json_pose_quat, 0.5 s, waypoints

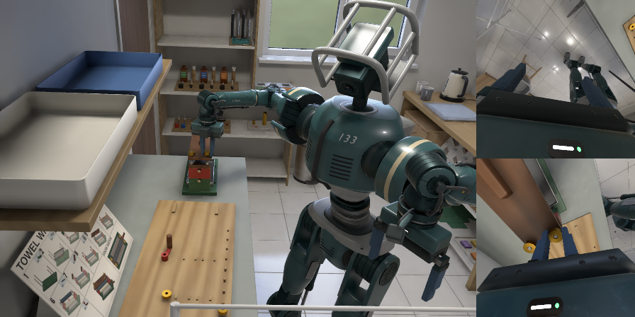R 221 -513 195, 0 0 -100, -69 72 0, 24. L 298 388 371, 0 0 -100, 0 -100 0, 110. Base. Camera 864 690 887, -48 -74 -47, -85 53 4
{"right": {"position": [0.221, -0.513, 0.195], "rotation": [0.002, 0.373, -0.928, 0.000], "gripper": 0.024}, "left": {"position": [0.298, 0.388, 0.371], "rotation": [0.000, -1.000, 0.000, 0.000], "gripper": 0.110}, "base": [0.000, 0.000, 0.000]}

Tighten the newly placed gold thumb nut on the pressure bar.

{"right": {"position": [0.221, -0.513, 0.198], "rotation": [0.001, 0.181, -0.983, 0.000], "gripper": 0.000}, "left": {"position": [0.297, 0.388, 0.370]}}
